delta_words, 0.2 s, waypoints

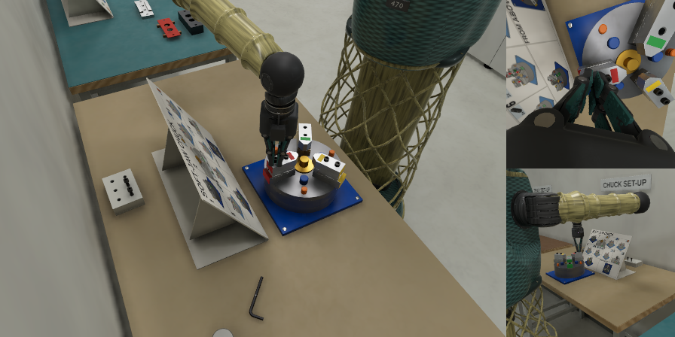R 61 661 608, 0 100 -1, 100 0 -10, 6. Base. Camera 832, 1 76 65, 100 -1 0

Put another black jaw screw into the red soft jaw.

R down 1 near 1 open 10 B500500500
